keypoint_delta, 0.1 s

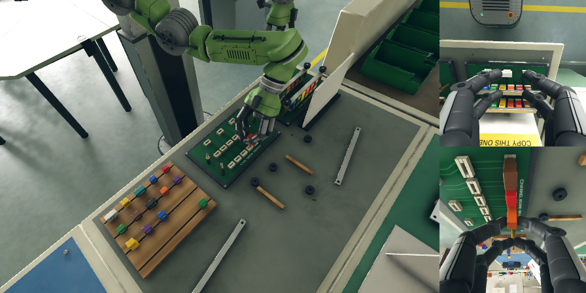R 42 547 404, -37 84 -38, 72 0 -70, 9, tips 18 -13 146, 18 12 146, -18 7 143, -18 -5 143. L 164 479 739, 0 100 0, 69 0 72, 32, tips 18 24 147, 18 -24 147, -18 -24 147, -18 24 147. Base. Camera 1492, -6 82 57, 100 7 0

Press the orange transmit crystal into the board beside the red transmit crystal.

R498504500509500494496500507t500507497i500489496m500496498r500504498 L499500500498500497504500504t500501500i500500499m500500499r500500499 B500500500
